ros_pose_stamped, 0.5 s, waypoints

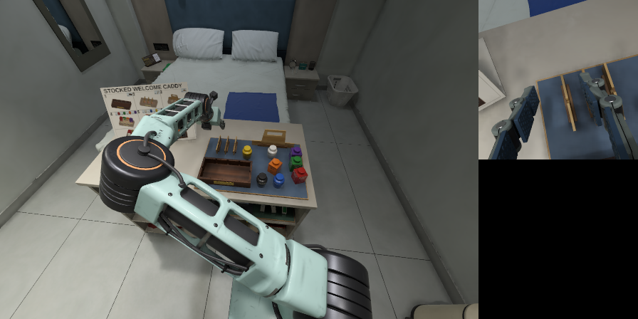R 643 338 943, 60 0 -80, 1 -100 0, 56. Base. Camera -3 144 1479, 64 8 -76, 12 -99 0
pose: {position: {x: 0.6427, y: 0.3379, z: 0.9427}, orientation: {x: -0.948, y: -0.004, z: -0.318, w: 0.000}}
gripper: {position: 0.0562}
base: {forward: 0.0000, left: 0.0000, turn_left: 0.000}

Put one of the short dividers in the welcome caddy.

pose: {position: {x: 0.6501, y: 0.3455, z: 0.9064}, orientation: {x: -0.947, y: -0.004, z: -0.322, w: 0.004}}
base: {forward: 0.0000, left: -0.0001, turn_left: 0.000}
